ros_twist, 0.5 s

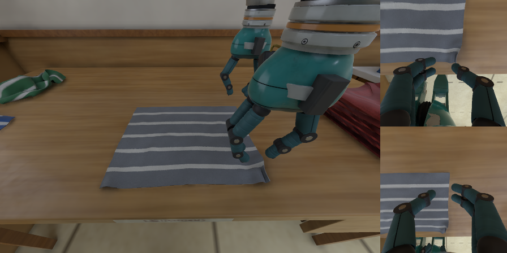R 545 -144 877, -1 0 -100, 3 -100 0, 30, tips 0 -24 146, 12 23 147, -12 23 146. L 323 -112 879, -1 0 -100, -5 -100 0, 30, tips 0 24 146, 12 -23 147, -12 -23 146. Base. Head 0 42. Camera 192 0 1050, 74 0 -67, 0 -100 0

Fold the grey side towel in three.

right_twist: {linear: {x: 0.006, y: 0.000, z: -0.016}, angular: {x: 0.00, y: 0.00, z: 0.00}}
right_gripper: {position: 0.030}
right_thumb: {thumb_x: 0.000, thumb_y: 0.000, thumb_z: 0.000}
right_index: {index_x: 0.000, index_y: 0.000, index_z: 0.000}
right_middle: {middle_x: 0.000, middle_y: 0.000, middle_z: 0.000}
left_twist: {linear: {x: -0.001, y: -0.063, z: -0.022}, angular: {x: 0.00, y: 0.01, z: 0.09}}
left_gripper: {position: 0.031}
left_thumb: {thumb_x: 0.000, thumb_y: 0.000, thumb_z: 0.000}
left_index: {index_x: 0.000, index_y: 0.000, index_z: 0.000}
left_middle: {middle_x: 0.000, middle_y: 0.000, middle_z: 0.000}
cmd_vel: {linear: {x: 0.000, y: 0.000}, angular: {z: 0.000}}
head: {pan: 0.00, tilt: 0.00}
